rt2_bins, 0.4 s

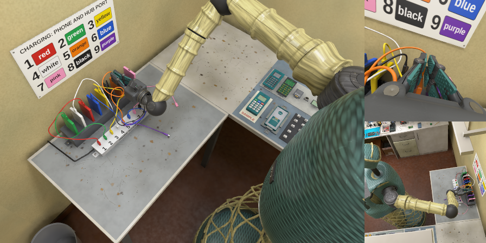R 849 -340 182, 94 -33 0, -33 -94 0, 6. Camera 382 350 1117, 11 -52 -84, -94 -32 7

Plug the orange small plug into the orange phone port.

0 128 129 127 128 128 128 240
